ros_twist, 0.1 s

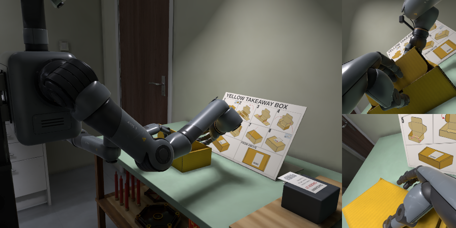R 616 -70 909, -51 75 -42, 84 35 -41, 84, tips 18 -3 124, 28 97 125, 6 98 125, -17 98 121. L 479 -57 894, 69 -4 -72, -72 3 -70, 39, tips 17 -19 124, 26 -75 125, 6 -75 124, -15 -75 121. Base. Camera -109 -876 1261, 58 78 -23, 80 -60 2

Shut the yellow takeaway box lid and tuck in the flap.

right_twist: {linear: {x: 0.000, y: 0.000, z: 0.000}, angular: {x: 0.00, y: 0.00, z: 0.00}}
right_gripper: {position: 0.079}
right_thumb: {thumb_x: 0.000, thumb_y: 0.039, thumb_z: 0.006}
right_index: {index_x: -0.002, index_y: -0.017, index_z: 0.000}
right_middle: {middle_x: 0.000, middle_y: -0.020, middle_z: 0.000}
right_ring: {ring_x: 0.000, ring_y: 0.000, ring_z: 0.000}
left_twist: {linear: {x: 0.000, y: 0.000, z: 0.000}, angular: {x: 0.00, y: 0.00, z: 0.00}}
left_gripper: {position: 0.042}
left_thumb: {thumb_x: 0.000, thumb_y: 0.000, thumb_z: 0.000}
left_index: {index_x: 0.000, index_y: 0.000, index_z: 0.000}
left_middle: {middle_x: 0.000, middle_y: 0.000, middle_z: 0.000}
left_ring: {ring_x: 0.000, ring_y: 0.000, ring_z: 0.000}
cmd_vel: {linear: {x: 0.000, y: 0.000}, angular: {z: 0.00}}
